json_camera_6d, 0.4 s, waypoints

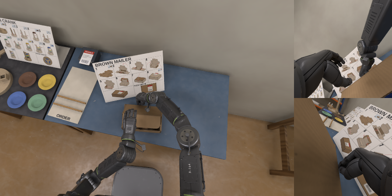R -49 37 1081, -14 50 85, -78 -59 22, 0, tips 12 38 100, 20 43 106, 3 38 104, -10 38 102, -23 40 92. L -66 94 871, 5 -39 92, -7 92 39, 45, tips 13 -11 104, 18 -68 105, 3 -68 105, -11 -68 102, -24 -70 92. Base. Camera 1098, 1 -36 -93
{"right": {"position": [-0.049, 0.037, 1.081], "rotation": [-0.609, 0.636, -0.474, -0.780, -0.587, 0.216], "gripper": 0.000, "thumb": [0.012, 0.038, 0.100], "index": [0.020, 0.043, 0.106], "middle": [0.003, 0.038, 0.104], "ring": [-0.010, 0.038, 0.102], "little": [-0.023, 0.040, 0.092]}, "left": {"position": [-0.066, 0.094, 0.871], "rotation": [0.997, 0.080, -0.020, -0.065, 0.919, 0.389], "gripper": 0.045, "thumb": [0.013, -0.011, 0.104], "index": [0.018, -0.068, 0.105], "middle": [0.003, -0.068, 0.105], "ring": [-0.011, -0.068, 0.102], "little": [-0.024, -0.070, 0.092]}, "base": [0.000, 0.000, 0.000]}

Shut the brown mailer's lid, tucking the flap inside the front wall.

{"right": {"position": [-0.048, 0.038, 1.081], "rotation": [-0.609, 0.636, -0.474, -0.780, -0.587, 0.216], "gripper": 0.000, "thumb": [0.010, 0.036, 0.101], "index": [0.019, 0.042, 0.106], "middle": [0.003, 0.040, 0.105], "ring": [-0.010, 0.038, 0.102], "little": [-0.023, 0.039, 0.092]}, "left": {"position": [-0.066, 0.094, 0.893], "rotation": [0.997, 0.081, -0.017, -0.071, 0.942, 0.329], "gripper": 0.052, "thumb": [0.013, -0.007, 0.104], "index": [0.018, -0.072, 0.105], "middle": [0.003, -0.072, 0.105], "ring": [-0.011, -0.073, 0.102], "little": [-0.022, -0.072, 0.092]}, "base": [0.000, 0.000, 0.000]}
